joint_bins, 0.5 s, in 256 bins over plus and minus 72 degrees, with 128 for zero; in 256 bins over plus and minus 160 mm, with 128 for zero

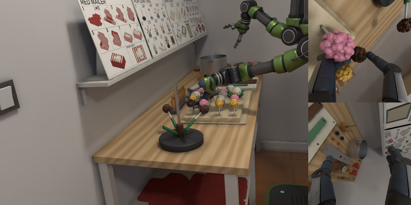R joints 37 -3 129 0 -107 0, 458 -506 308, 68 -52 -52, 41 -31 86, 126, tips 0 -75 146, 12 74 147, -12 74 147. L joints -15 -10 86 -97 -50 -59, 554 241 95, 70 25 -67, 45 57 69, 32, tips 0 24 145, 12 -24 146, -12 -25 146. Torso joints 799. Base. Camera 191 1496 507, 38 -88 -29, -92 -36 -12

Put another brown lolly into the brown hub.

128 128 128 128 128 128 255 128 128 128 128 128 128 128 128 128 128 126 140 136 129 116 33 128 126 127 128 130 128 128 130 128 128 128 128 128
